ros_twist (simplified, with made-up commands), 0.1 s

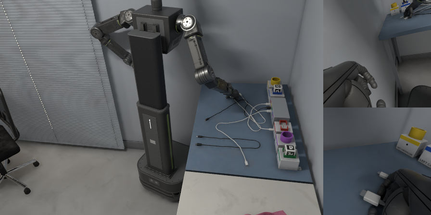R 267 -409 0, 28 33 -90, 75 -66 -1, 15, tips 14 20 91, 14 59 92, 5 37 63, -8 34 55, -18 32 50. L 132 222 75, -21 -27 -94, -79 62 0, 13, tips 14 -21 90, 15 -58 91, 6 -37 62, -8 -33 55, -18 -33 50. Base. Camera -1359 -989 1152, 66 48 -58, 54 -84 -9

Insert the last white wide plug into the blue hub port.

right_twist: {linear: {x: -0.001, y: 0.002, z: -0.009}, angular: {x: 0.00, y: 0.00, z: 0.00}}
right_gripper: {position: 0.015}
right_thumb: {thumb_x: -0.009, thumb_y: 0.001, thumb_z: -0.011}
right_index: {index_x: 0.000, index_y: 0.000, index_z: 0.000}
right_middle: {middle_x: 0.000, middle_y: 0.000, middle_z: 0.000}
right_ring: {ring_x: 0.000, ring_y: 0.000, ring_z: 0.000}
right_little: {little_x: 0.000, little_y: 0.000, little_z: 0.000}
left_twist: {linear: {x: 0.000, y: 0.000, z: 0.000}, angular: {x: 0.00, y: 0.00, z: 0.00}}
left_gripper: {position: 0.013}
left_thumb: {thumb_x: 0.000, thumb_y: 0.000, thumb_z: 0.000}
left_index: {index_x: 0.000, index_y: 0.000, index_z: 0.000}
left_middle: {middle_x: 0.000, middle_y: 0.000, middle_z: 0.000}
left_ring: {ring_x: 0.000, ring_y: 0.000, ring_z: 0.000}
left_little: {little_x: 0.000, little_y: 0.000, little_z: 0.000}
cmd_vel: {linear: {x: 0.000, y: 0.000}, angular: {z: 0.00}}
